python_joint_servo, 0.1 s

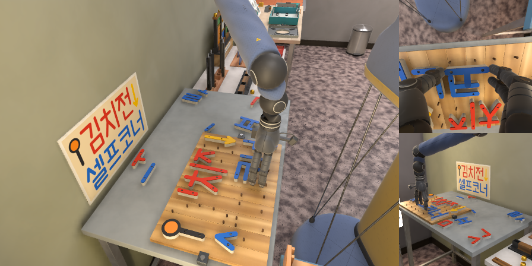R joints 87 16 -114 121 -70 -16 129, 508 32 68, 2 1 -100, 43 90 2, 96, tips 0 -57 177, 15 60 178, -15 64 178. Torso joints 822. Base. Camera 685 655 724, 4 -78 -62, -100 0 -5
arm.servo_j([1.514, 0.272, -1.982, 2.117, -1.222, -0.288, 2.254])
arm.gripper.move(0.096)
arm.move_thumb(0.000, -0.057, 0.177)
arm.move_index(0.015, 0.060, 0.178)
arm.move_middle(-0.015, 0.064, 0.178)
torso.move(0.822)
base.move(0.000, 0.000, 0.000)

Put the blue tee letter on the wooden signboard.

arm.servo_j([1.498, 0.277, -1.991, 2.132, -1.217, -0.304, 2.253])
arm.gripper.move(0.081)
arm.move_thumb(0.000, -0.046, 0.176)
arm.move_index(0.015, 0.047, 0.178)
arm.move_middle(-0.015, 0.065, 0.178)
torso.move(0.823)
